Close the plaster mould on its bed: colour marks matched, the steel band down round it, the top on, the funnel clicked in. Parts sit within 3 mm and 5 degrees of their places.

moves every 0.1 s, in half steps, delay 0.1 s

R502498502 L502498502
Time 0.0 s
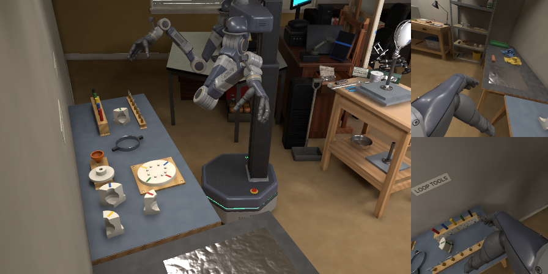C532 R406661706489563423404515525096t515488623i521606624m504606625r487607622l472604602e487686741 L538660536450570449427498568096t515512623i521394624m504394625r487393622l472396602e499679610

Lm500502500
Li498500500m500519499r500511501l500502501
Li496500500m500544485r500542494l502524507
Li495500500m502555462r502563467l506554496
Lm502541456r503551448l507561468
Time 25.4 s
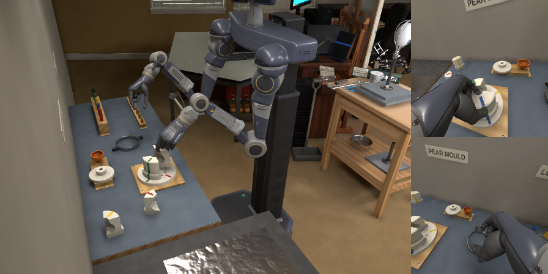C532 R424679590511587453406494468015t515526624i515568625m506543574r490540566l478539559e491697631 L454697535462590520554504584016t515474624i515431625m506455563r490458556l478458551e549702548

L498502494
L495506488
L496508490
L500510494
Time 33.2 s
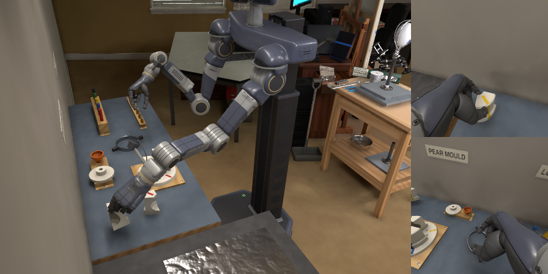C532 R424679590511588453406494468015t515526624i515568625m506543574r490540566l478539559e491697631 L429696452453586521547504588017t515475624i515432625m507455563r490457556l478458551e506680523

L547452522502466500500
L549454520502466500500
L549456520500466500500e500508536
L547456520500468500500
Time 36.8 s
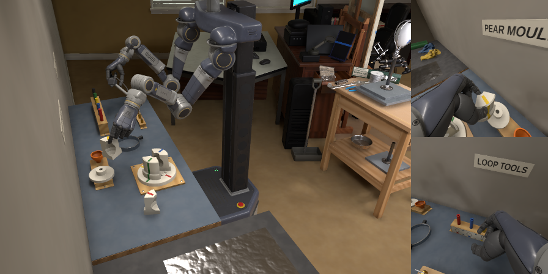C532 R384679653511588453406494467015t515526624i515568625m506543574r490540566l478539559e450697694 L409678522449586495497504600017t515475624i515432625m507455563r490457556l478458551e468685602

L506482504500496500500
L517490513500488500500
L529502523500478500500
L537514530500470500500
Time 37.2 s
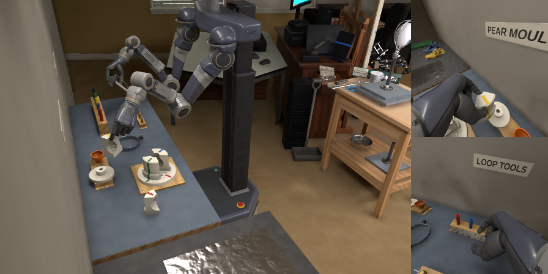C532 R384679653511588453406494467015t515526624i515568625m506543574r490540566l478539559e450697694 L411676524449586492490504599017t515475624i515432625m507455563r490457556l478458551e467685603

L541524532500466500500
L543532532500466500500
L543534528500466500500
L543534524500464500500
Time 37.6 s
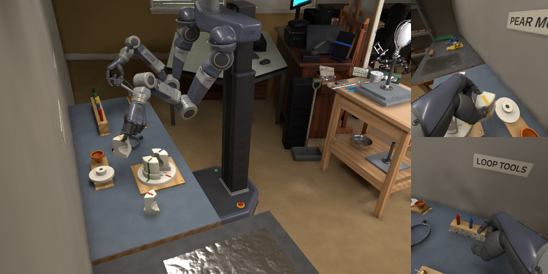C532 R384679653511587453406494467015t515526624i515568625m506543574r490540566l478539559e450697694 L420682531453586479465504594017t515475624i515432625m507455563r490457556l478458551e474690610

L543534520500464500500
L543534518500466500500
L545534514500466500500
L546532508500466500500
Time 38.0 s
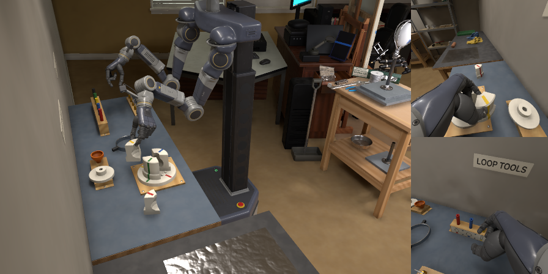C532 R384679653511587453406494467015t515526624i515568625m506543574r490540566l478539559e450697694 L429690534460585467442504581017t515475624i515432625m507455563r490457556l478458551e482694613

L544528502502468500500
L538522498502474500500
L528516495500480500500
L518508497500488500500
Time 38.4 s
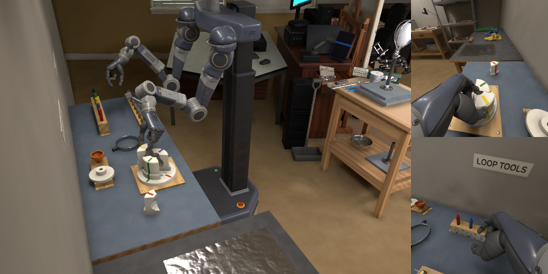C532 R384679653511587453406494467015t515526624i515568625m506543574r490540566l478539559e450697694 L438696534468585459425504566017t515475624i515432625m507455563r490457556l478458551e486696614

L512502497500494500500
L506500498500496500500
hold
L502498502
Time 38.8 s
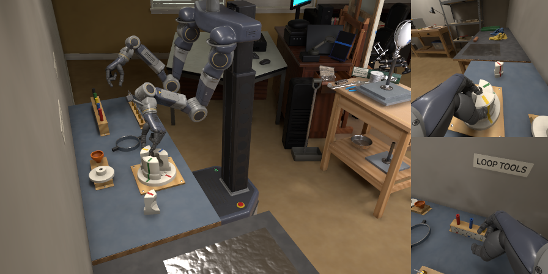C532 R384679653511587453406494467015t515526624i515568625m506543574r490540566l478539559e450697694 L440697533470585457422504562017t515475624i515432625m507455563r490457556l478458551e486696614

hold
hold
hold
L502498500
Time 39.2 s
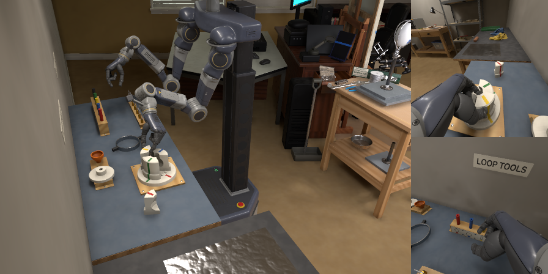C532 R384679653511587453406494467015t515526624i515568625m506543574r490540566l478539559e450697694 L440697533470586458422504563017t515475624i515432625m507455563r490457556l478458551e486696614

L502500498
hold
hold
hold
L508502498496500502500
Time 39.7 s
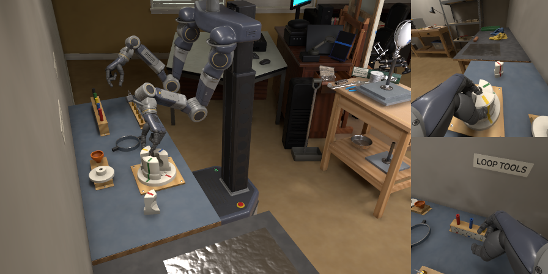C532 R384679653511587453406494467015t515526624i515568625m506543574r490540566l478539559e450697694 L440697533470586458422504563017t515475624i515432625m507455563r490457556l478458551e486696614

L514506497494500506500
L514510499494500506500
L510510498496500504500
L504512500
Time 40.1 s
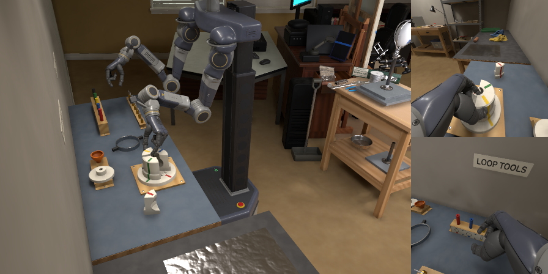C532 R384679653511587453406494467015t515526624i515568625m506543574r490540566l478539559e450697694 L442699532468583454422504562017t515475624i515432625m507455563r490457556l478458551e491698614

L502512500
hold
hold
Lt500489498i502511498
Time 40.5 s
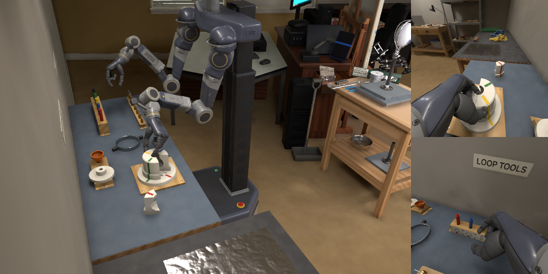C532 R384679653511587453406494467015t515526624i515568625m506543574r490540566l478539559e450697694 L442701532467583454422504562017t515475624i515432625m507455563r490457556l478458551e493698614

L502500500t500496499i501504499
L502498500t500501500i500499500
Lt500502500i499498500
Lt500503500i500497500
Lt500503500i500497500
hold
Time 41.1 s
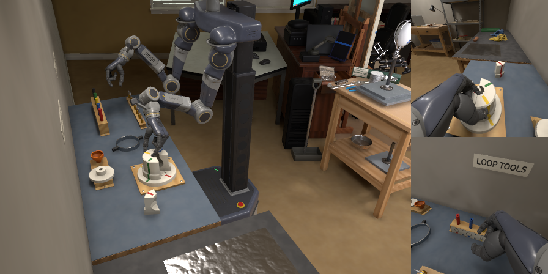C532 R384679653511587453406494467015t515526624i515568625m506543574r490540566l478539559e450697694 L442700532468583454422504562020t515477624i515429625m507455563r490457556l478458551e492698614

Lt500502500i500498500m500501504r500502504l500501503
L502494500t500502500i500498500m500502507r500501503
L502478500m500502507r500502507l501502506
L502462494500498500500t500504500i500496500m500500506r500501504l500501504
